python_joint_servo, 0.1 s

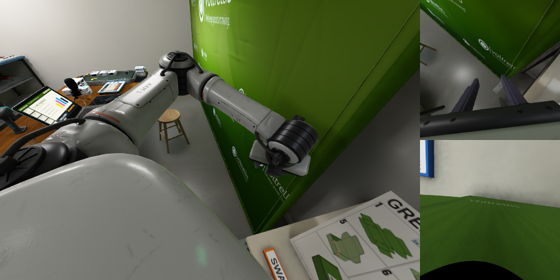R joints 96 138 -114 113 78 -74 11, 95 -586 832, 0 0 -100, -54 -84 0, 54. L joints 99 33 -103 120 -114 89 -69, 471 147 967, 44 18 -88, 37 -93 0, 60. Torso joints 387. Base. Head 48 42. Camera 126 62 1363, 50 55 -67, 74 -67 0
right.servo_j([1.683, 2.403, -1.994, 1.976, 1.355, -1.287, 0.191])
right.gripper.move(0.054)
left.servo_j([1.726, 0.580, -1.796, 2.102, -1.996, 1.551, -1.211])
left.gripper.move(0.060)
torso.move(0.387)
base.move(0.000, 0.000, 0.000)
head.move(0.839, 0.733)

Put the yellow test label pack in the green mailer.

right.servo_j([1.646, 2.366, -2.044, 1.957, 1.348, -1.207, 0.207])
right.gripper.move(0.043)
left.servo_j([1.725, 0.580, -1.797, 2.102, -1.997, 1.551, -1.210])
